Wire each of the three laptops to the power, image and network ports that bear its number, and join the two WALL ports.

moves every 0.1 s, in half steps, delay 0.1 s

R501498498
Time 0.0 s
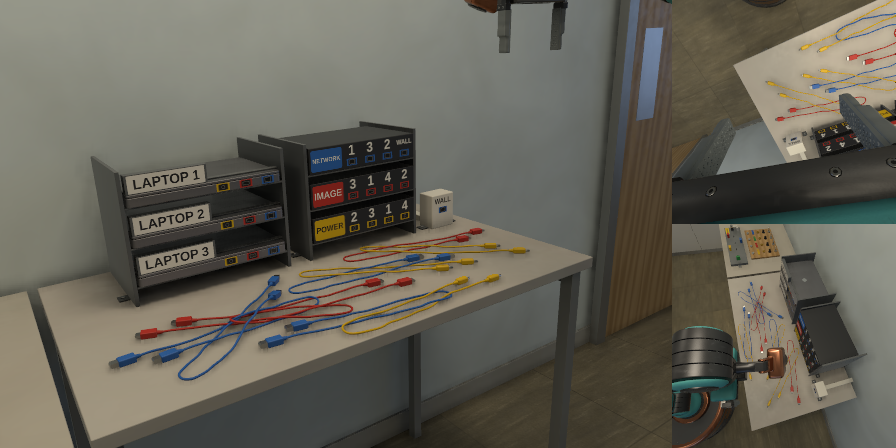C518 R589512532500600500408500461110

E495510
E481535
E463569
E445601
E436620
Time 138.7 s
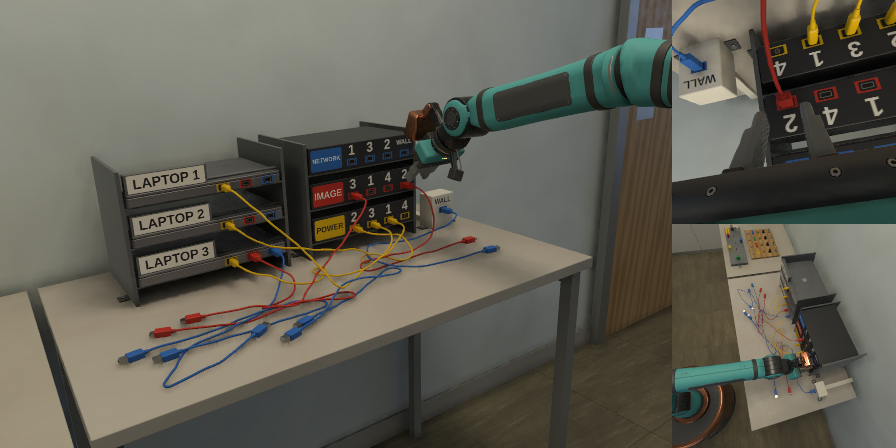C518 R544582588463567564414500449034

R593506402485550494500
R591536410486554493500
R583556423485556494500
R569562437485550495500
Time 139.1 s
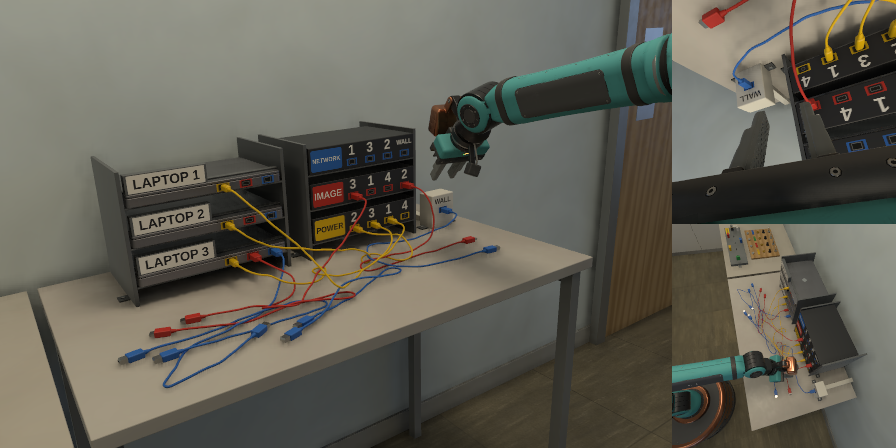C518 R558580572480572566404499471034

R556560451486546497500
R542550464488536498500
R528534476490526499500
R518518485494516500500
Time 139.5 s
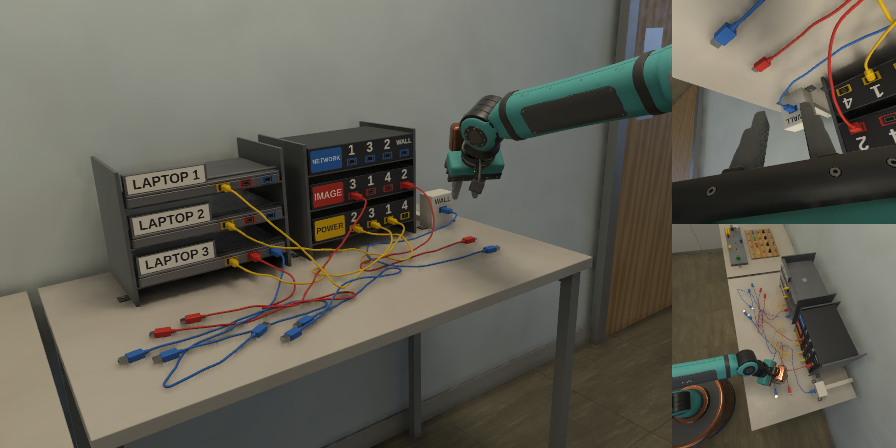C518 R567590564498577564400500497034

hold
R504502496
hold
hold
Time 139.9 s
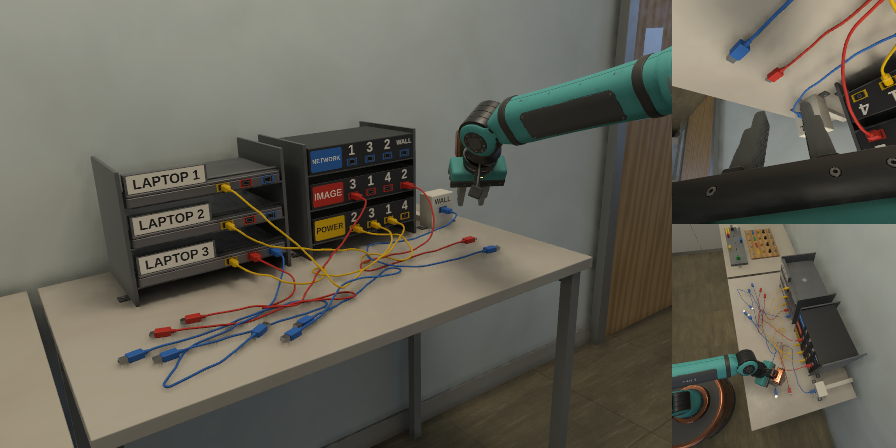C518 R569593562502579562400500504034

hold
R500488502502506500505
R500480506504512500500
R497480514510524498500
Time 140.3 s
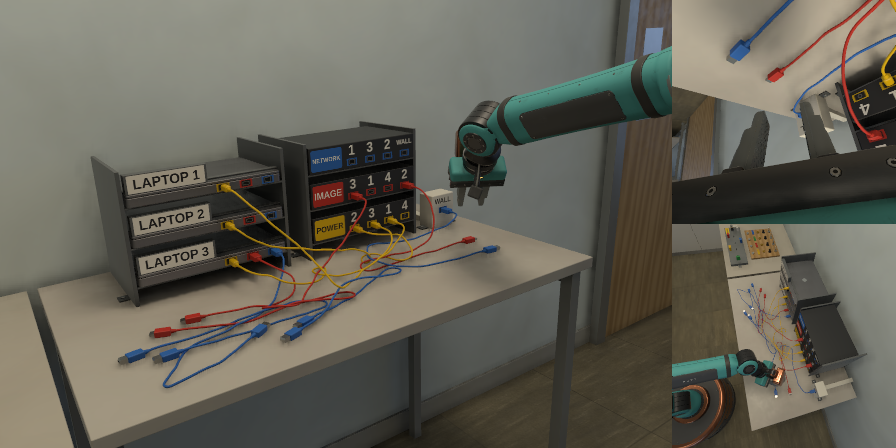C518 R569592562503578562400500505039

R494490524516536497500
R487510535522548494500
R486528542525554494500
R488540541523552493500
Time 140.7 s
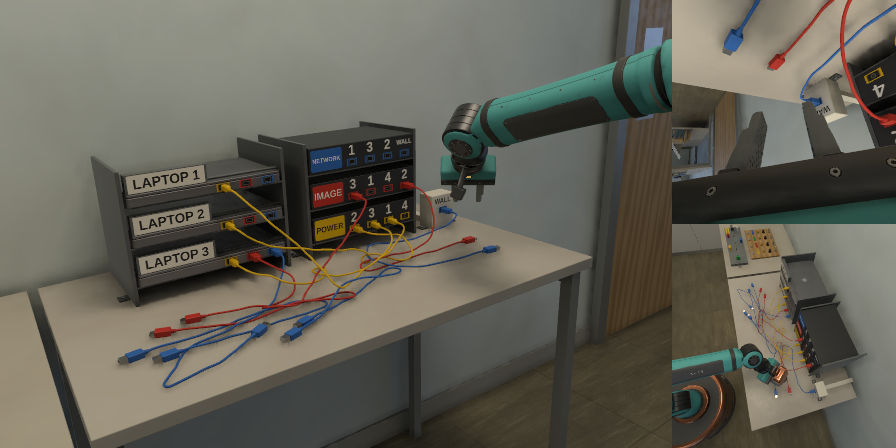C518 R568591566517573566403500525039

R494546535521544492500
R501542525513530495500
R505534515509518496500
R506520508504510498500
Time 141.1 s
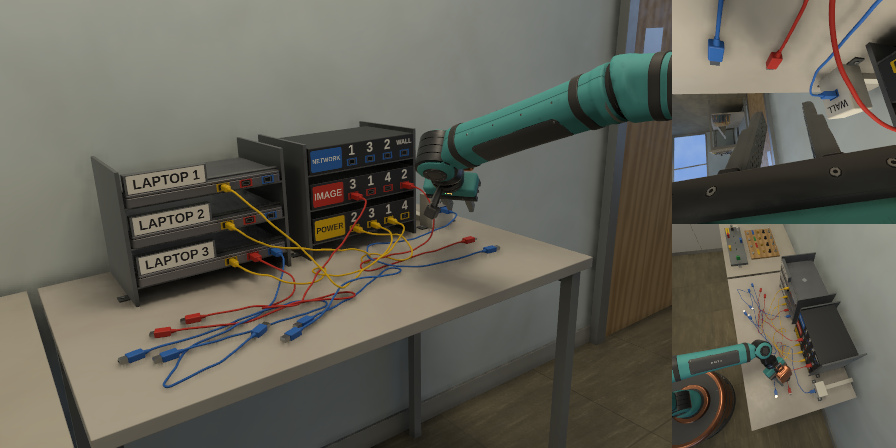C518 R567599572535565567411500547039

hold
hold
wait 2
R508512509
R514526520
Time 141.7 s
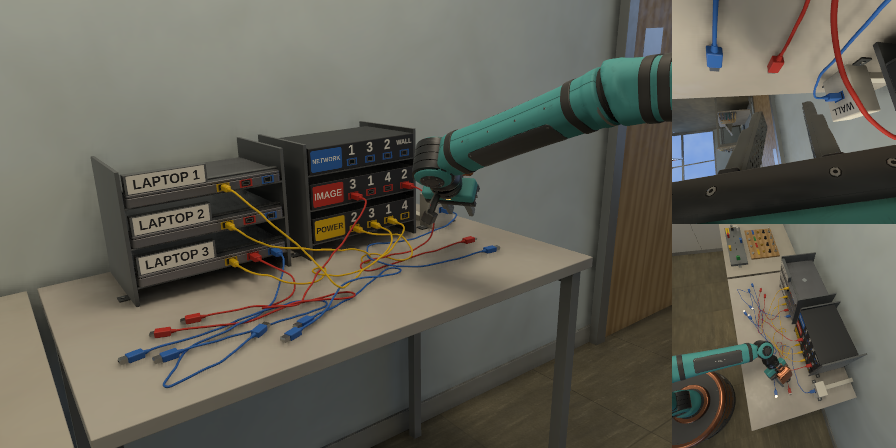C518 R567601573538564567413500549039

R520544532
R524556539502498499500
R524560539
R522562536
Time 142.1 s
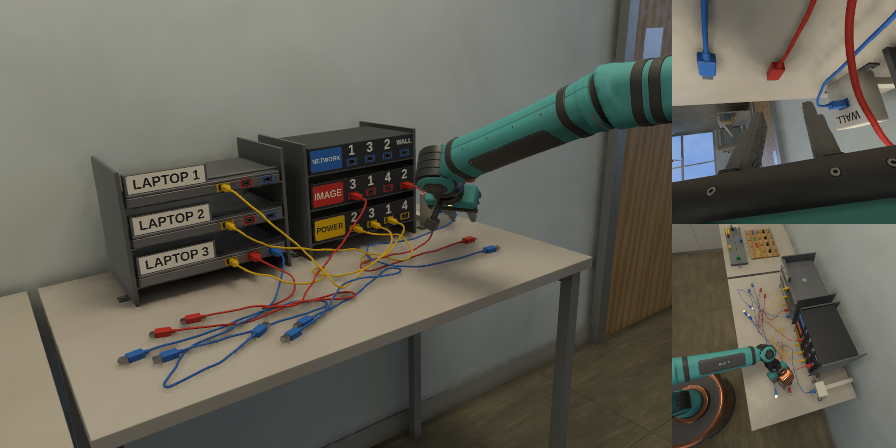C518 R570607577538564567413500549039

R518558529
R514552522
R510540515
R507530508
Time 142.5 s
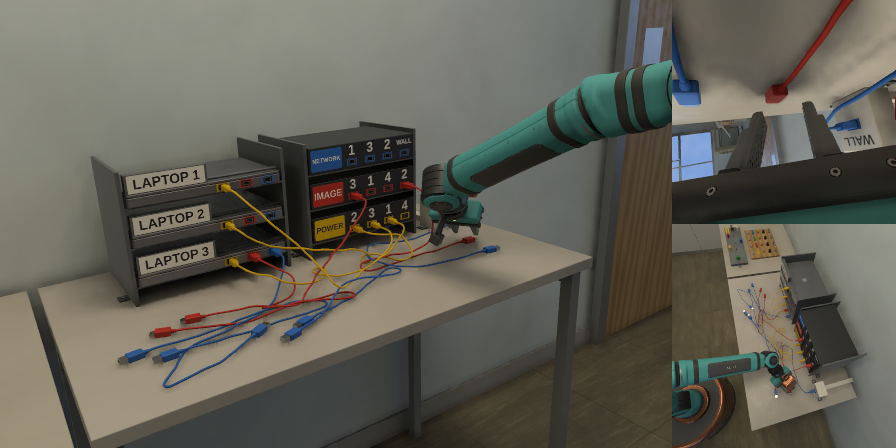C518 R573617582538564567413500548039

R504518503
R502508499500500500461
hold
R502498499
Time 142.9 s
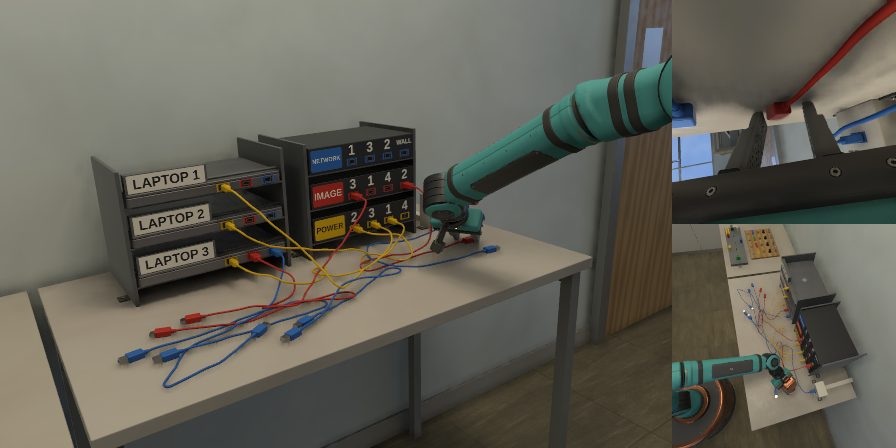C518 R573621584538564567413500549033

hold
hold
R502488499
R502478499
R502460499
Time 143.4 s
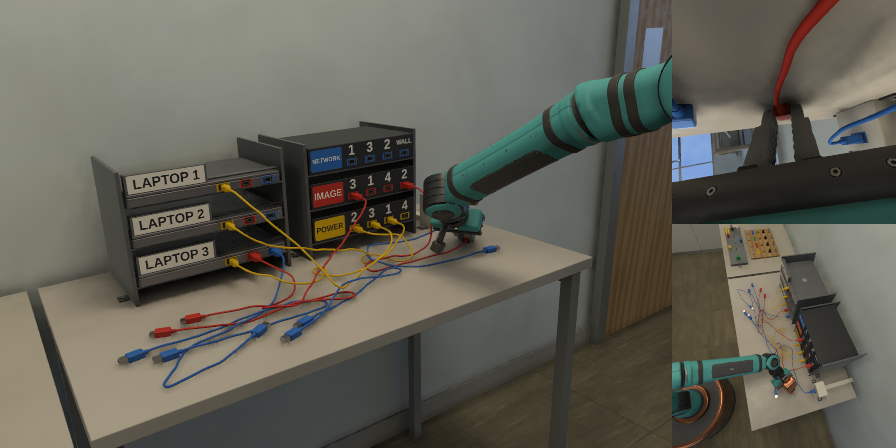C518 R573621584538564567413500549016

R502448499
R502448499
R502456499
R502472499
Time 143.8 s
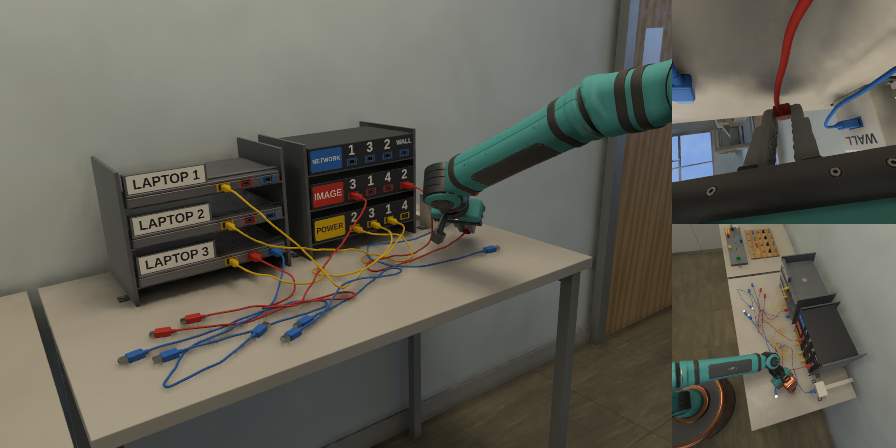C518 R573614584538564567413500549016

hold
hold
hold
hold
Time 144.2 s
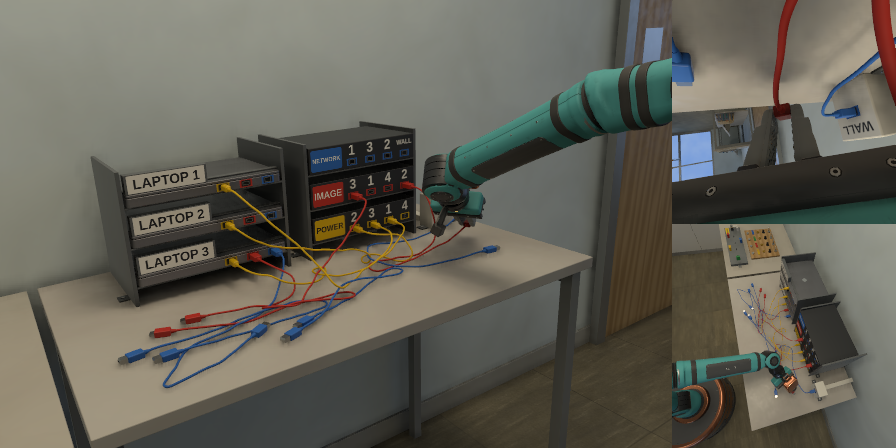C518 R574611584538564567413500549016

R507484484500498500500
R509470467500496500500
R499444441500486500500
R478424421501476502500
R440408412500464500500
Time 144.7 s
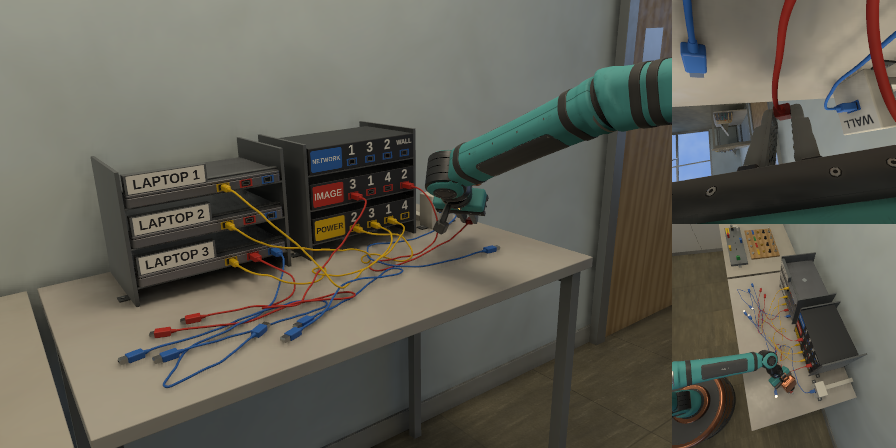C518 R574608580536564568412501547016

R404404411500458500500
R373410419500454500500
R354418428500452500500
R343426437501452502500
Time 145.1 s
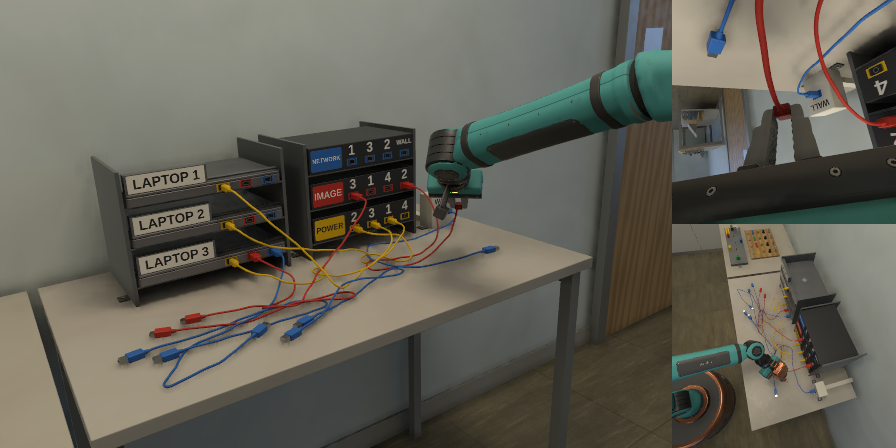C518 R562593566522563574404501527016

R336434441500452502500
R330440444500454502500
R325446446500454502500
R323454449500456502500
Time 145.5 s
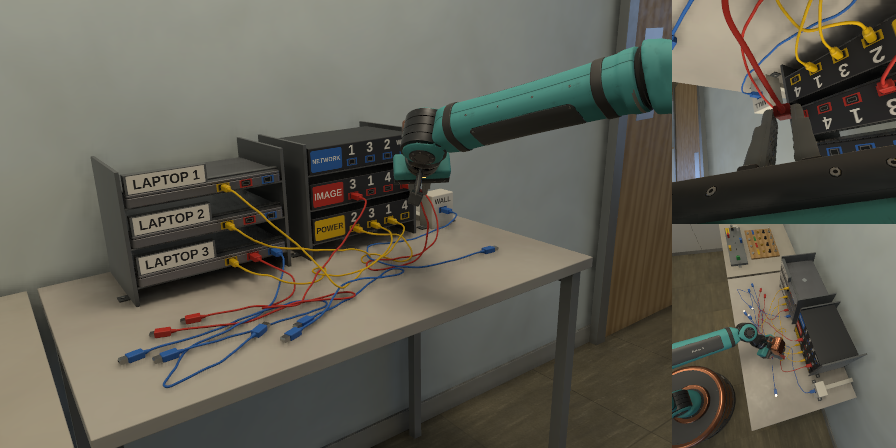C518 R536582556502563578400501502016

R320462451500456502500
R320472451500458502500
R318482450500458502500
R318494452500460502500
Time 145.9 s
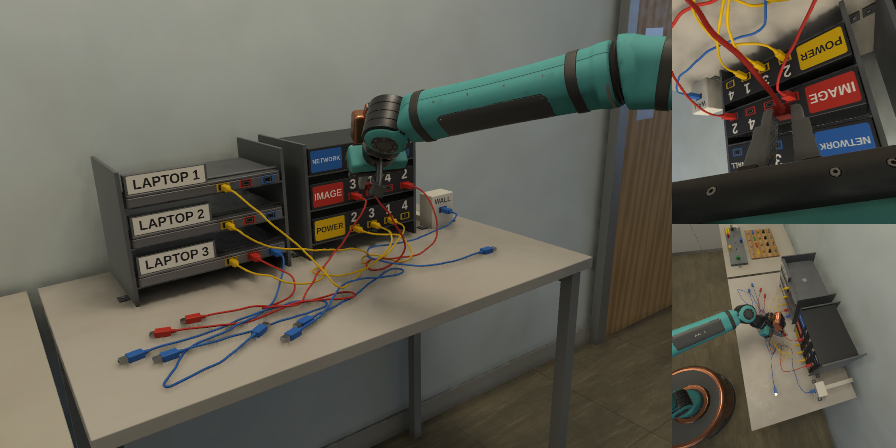C518 R508576548484563576402501479016

R319508449500462500500
R326526452500466500500
R334540451500468500500
R357550457499474502500
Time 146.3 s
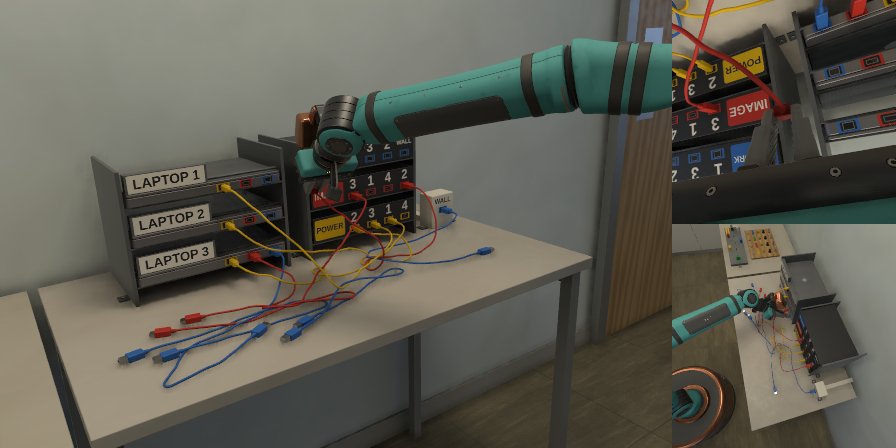C518 R479576540469563571409501459016

R381554465499480502500
R414550473
R439540481
R468524487
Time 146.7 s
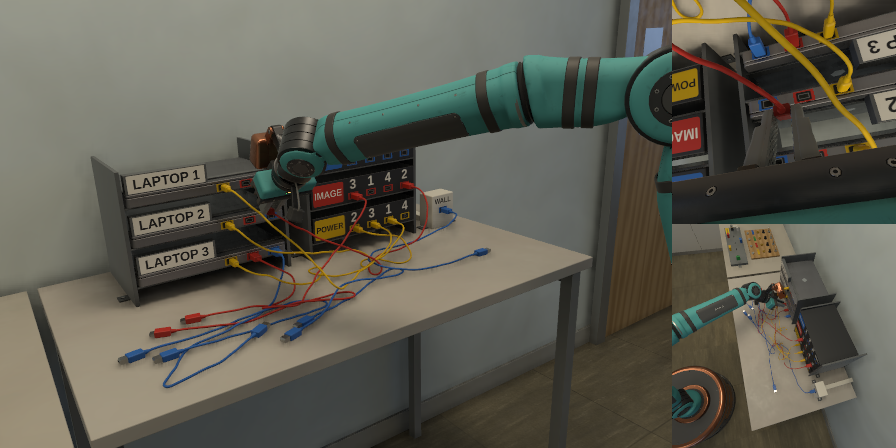C518 R459585534460563566415501448016

R485510493
hold
hold
hold
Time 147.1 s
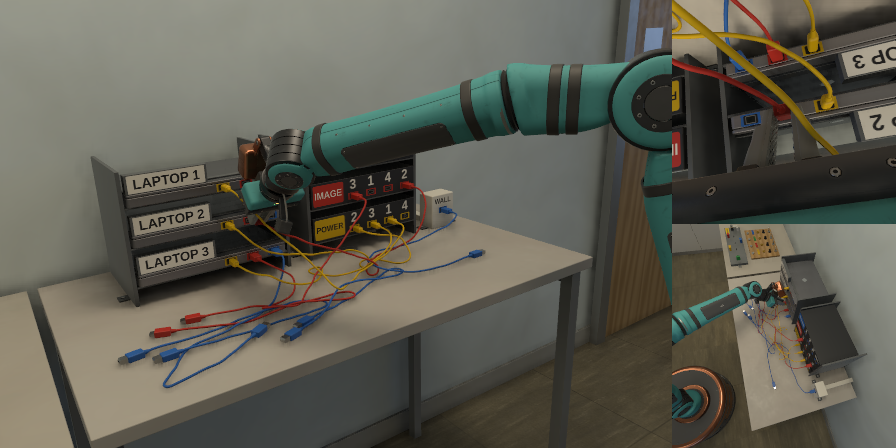C518 R454588533460563566415501447016

hold
hold
R504496500
hold
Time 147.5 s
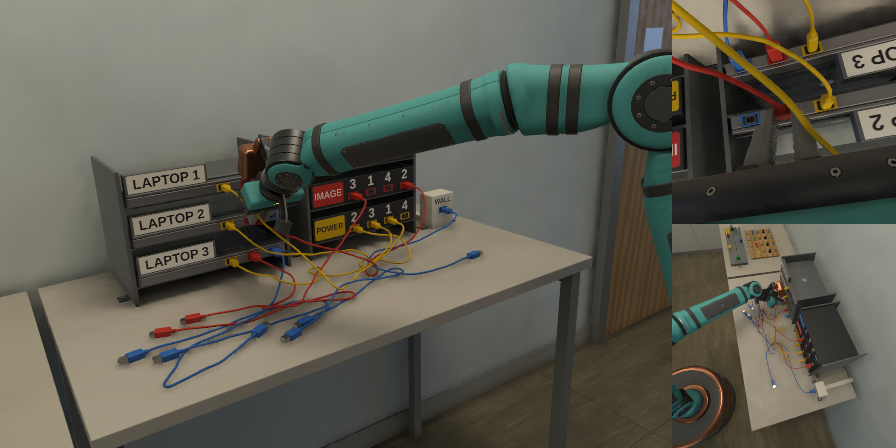C518 R454588533460563566415501447016

hold
R500504504497500498500
R496510510493502496500
R493512515
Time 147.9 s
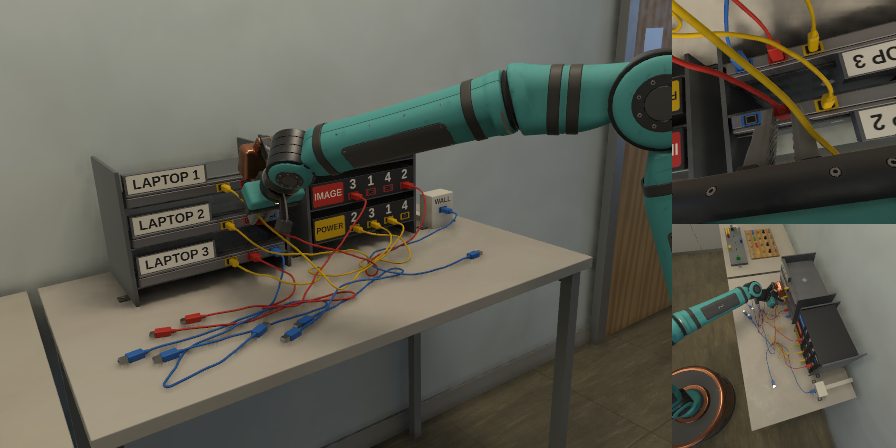C518 R454588533460564566415501447016

R493506515495502497500
R493500515
R491496515
R490496517
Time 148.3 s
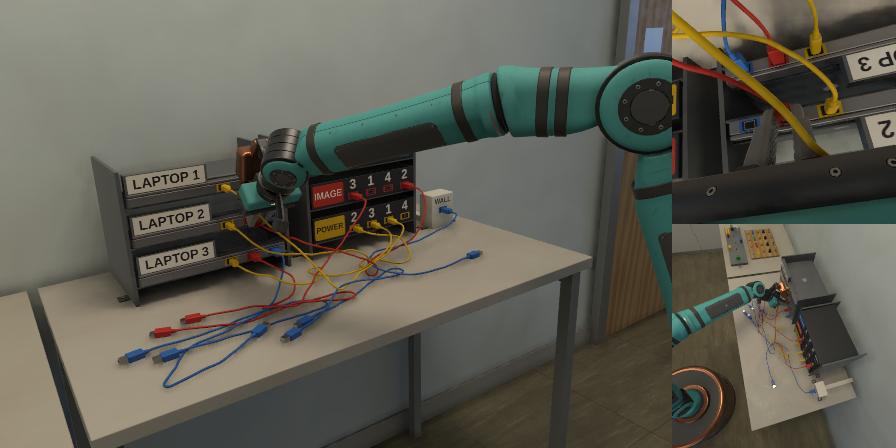C518 R453590536462567564414501448016

R490496517
R489496522
R487496525
hold
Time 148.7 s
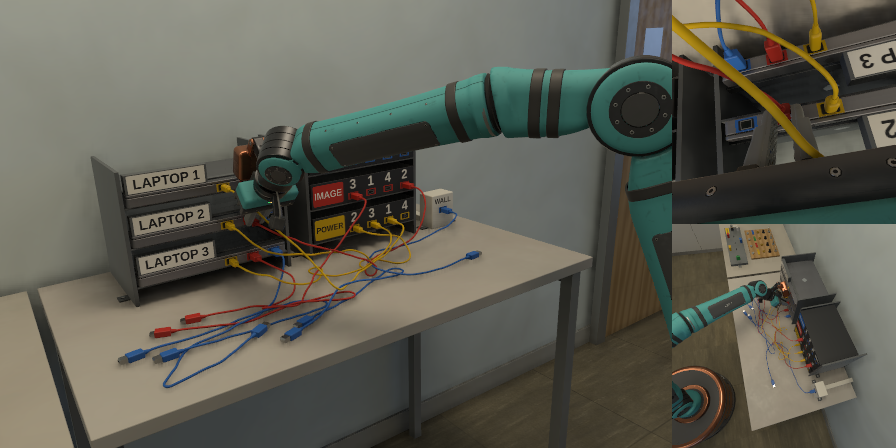C518 R451590537463568563414501448016

hold
R498496508
R501496503
R503496499
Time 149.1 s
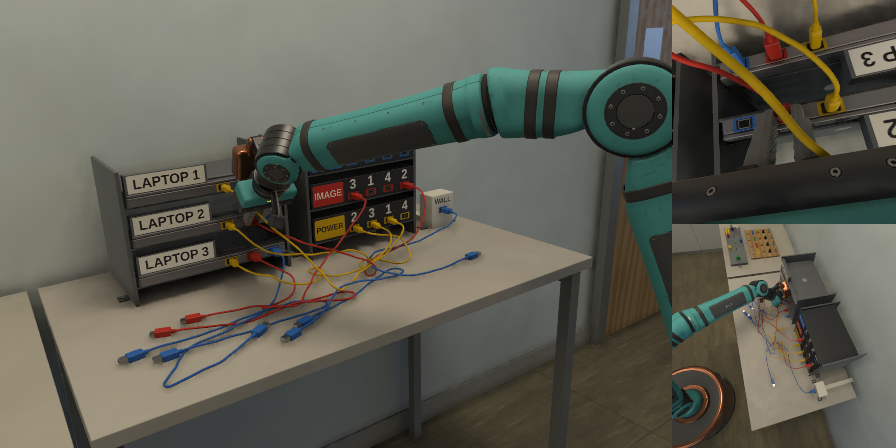C518 R451590538463568563415501448016

R504496498
R504496498
hold
R506496499502500501500
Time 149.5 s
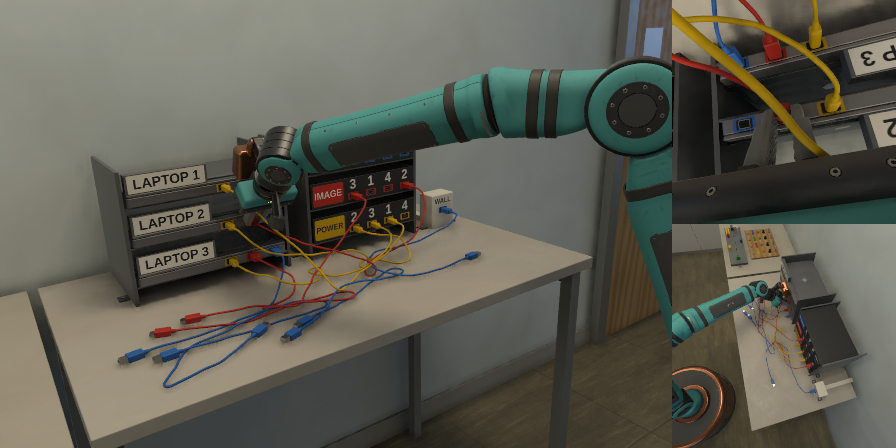C518 R451590538462567563415501448016

hold
hold
hold
R504496498500500500512
hold
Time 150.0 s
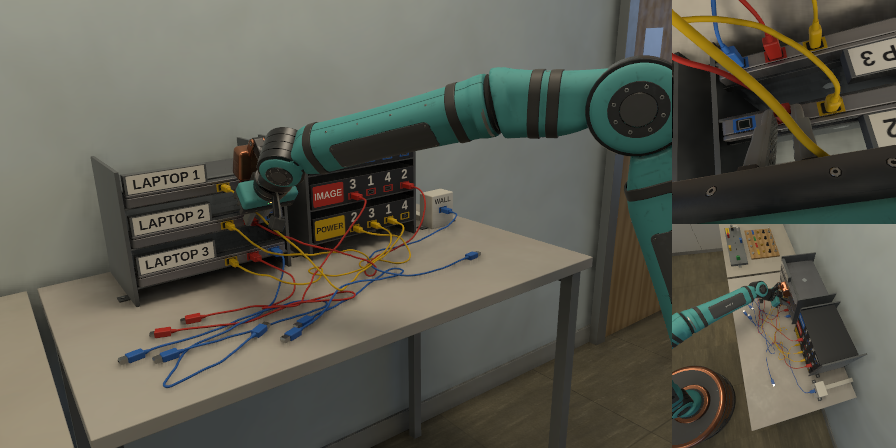C518 R451590538461567564415500448016

hold
R503496499
R506490494
R512476484
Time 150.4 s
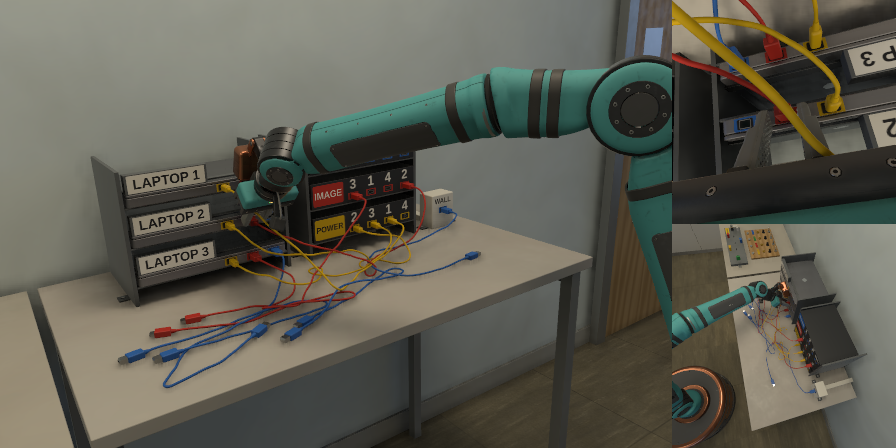C518 R451590538461567564415500448028

R522454464
R534430441498498499503
R542414418497494498500
R547406397493490496500
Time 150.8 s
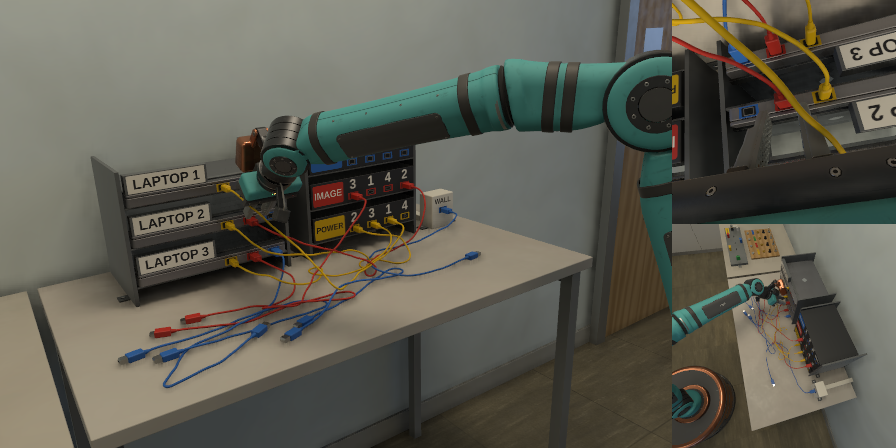C518 R454583532461567563415501447028

R546408378492486495500
R540418361488480492500
R530440349485474490500
R518466338482468487500
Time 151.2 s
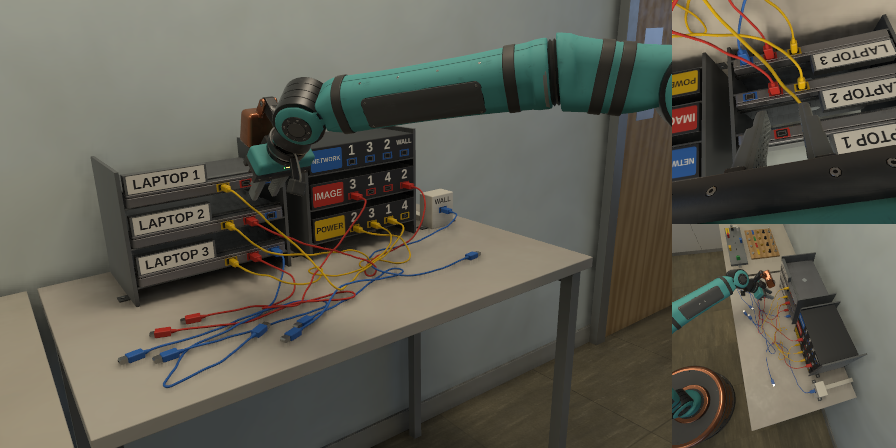C518 R461570513458571557420501441031

R505496340481464483500
R494518346480462480500
R487534365481462479500
R485538389483466483500
